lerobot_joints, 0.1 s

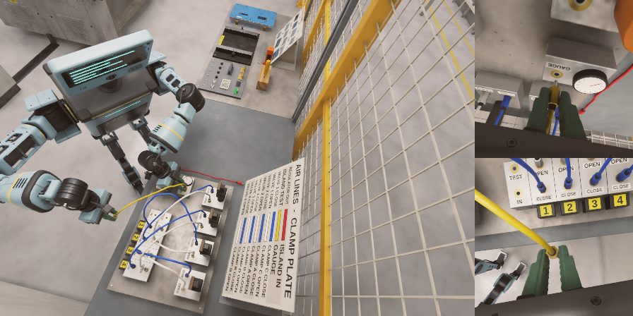R joints 139 53 -96 99 101 -81 4, 562 -267 159, 21 17 -96, 66 -75 1, 15. L joints 140 0 -112 81 81 -86 114, 600 15 97, 47 33 -82, -57 82 0, 15. Torso joints 356. Base. Camera 1002 -161 1062, -32 41 -85, 66 74 11
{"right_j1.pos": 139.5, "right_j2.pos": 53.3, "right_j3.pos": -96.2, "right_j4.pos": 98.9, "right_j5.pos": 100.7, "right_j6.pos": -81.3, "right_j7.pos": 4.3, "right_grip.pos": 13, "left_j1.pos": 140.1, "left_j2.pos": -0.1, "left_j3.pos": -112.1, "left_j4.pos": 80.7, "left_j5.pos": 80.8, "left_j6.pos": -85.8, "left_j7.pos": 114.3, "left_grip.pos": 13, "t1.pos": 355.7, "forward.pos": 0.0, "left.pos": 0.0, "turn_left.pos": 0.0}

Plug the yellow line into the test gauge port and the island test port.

{"right_j1.pos": 139.5, "right_j2.pos": 53.3, "right_j3.pos": -96.2, "right_j4.pos": 98.9, "right_j5.pos": 100.7, "right_j6.pos": -81.3, "right_j7.pos": 4.3, "right_grip.pos": 0, "left_j1.pos": 139.9, "left_j2.pos": -0.3, "left_j3.pos": -112.1, "left_j4.pos": 80.5, "left_j5.pos": 80.6, "left_j6.pos": -85.7, "left_j7.pos": 114.5, "left_grip.pos": 0, "t1.pos": 355.7, "forward.pos": 0.0, "left.pos": 0.0, "turn_left.pos": 0.0}
